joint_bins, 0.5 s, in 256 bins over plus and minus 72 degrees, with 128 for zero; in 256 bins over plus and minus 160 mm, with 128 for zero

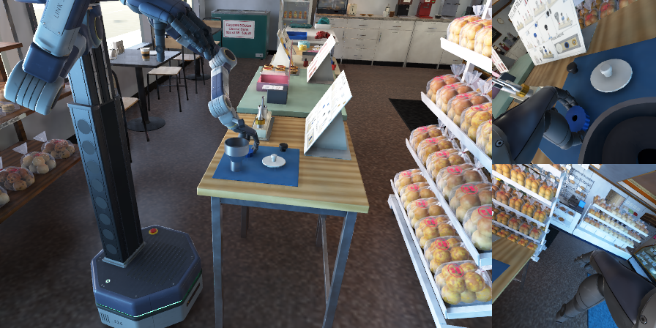R joints 66 77 -33 94 76 -97 12, 492 -360 1322, 17 21 -96, 98 7 19, 96, tips 15 -12 123, 21 106 124, 4 106 125, -13 107 122, -28 104 102. L joints 33 51 -112 83 19 -89 126, 451 170 841, 0 0 -100, -59 -80 0, 47, tips 15 -15 124, 24 -77 125, 6 -77 125, -10 -40 63, -21 -39 57. Torso joints 710. Base. Camera 849 -998 1460, -28 83 -48, 94 34 2

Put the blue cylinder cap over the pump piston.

128 128 128 128 128 128 128 255 128 128 128 128 128 128 128 128 128 128 128 128 128 128 128 131 132 135 137 135 114 132 85 128 128 128 128 130 127 128 129 128 128 128 125 128 127 125 128 128 128 128
